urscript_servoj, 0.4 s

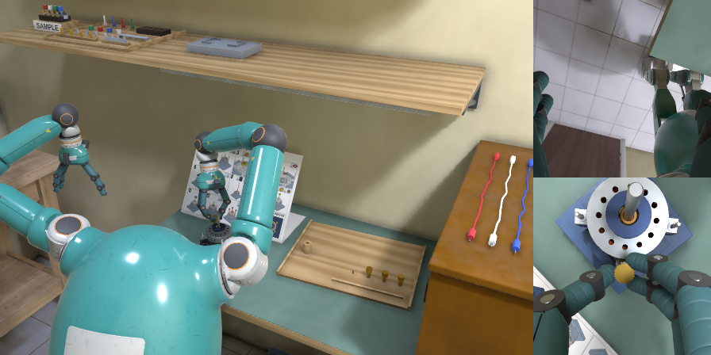R joints 157 39 -120 90 -36 83 110, 434 -43 981, -26 -16 -95, -61 79 3, 7, tips 0 -13 145, 12 12 146, -12 11 145. L joints 127 109 -57 122 -51 115 -37, 320 341 1095, 0 0 -100, 0 -100 0, 126, tips 0 75 145, 12 -74 147, -12 -74 147. Torso joints 378. Camera -834 -500 1815, 86 20 -46, 22 -98 0
servoj([2.7483, 0.6840, -2.0890, 1.5662, -0.6200, 1.4542, 1.9234]) # right
rq_move(240) # right
set_thumb([0.000, -0.013, 0.145]) # right
set_index([0.012, 0.012, 0.146]) # right
set_middle([-0.012, 0.011, 0.145]) # right
servoj([2.2165, 1.9026, -0.9885, 2.1247, -0.8977, 2.0069, -0.6525]) # left
rq_move(0) # left
set_thumb([0.000, 0.075, 0.145]) # left
set_index([0.012, -0.074, 0.147]) # left
set_middle([-0.012, -0.074, 0.147]) # left
set_torso([0.378])

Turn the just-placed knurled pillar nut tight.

servoj([2.6215, 0.7309, -1.8960, 1.5626, -0.7548, 1.5472, 1.5090]) # right
rq_move(225) # right
set_thumb([0.000, -0.018, 0.145]) # right
set_index([0.012, 0.016, 0.146]) # right
set_middle([-0.012, 0.015, 0.145]) # right
servoj([2.2148, 1.9039, -0.9899, 2.1260, -0.8985, 2.0048, -0.6537]) # left
